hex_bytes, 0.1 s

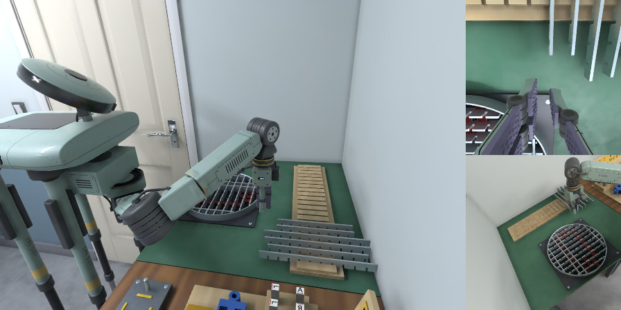R 62 488 683, -2 100 0, -23 0 -97, 15. Base. Camera 1444, -3 41 91, 100 7 0

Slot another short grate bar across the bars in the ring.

8F681E807800800800DFF800800800
